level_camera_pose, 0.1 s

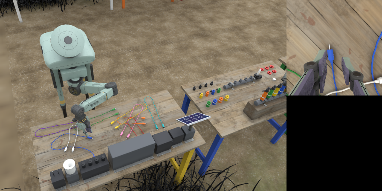R -307 1486 1065, 19 98 -2, -34 5 -94, 26. Base. Camera 2399, 5 71 71, 100 -7 0
R423872516519598498466505406026 B500500500

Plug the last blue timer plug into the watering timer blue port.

R422872520519598502475507403026
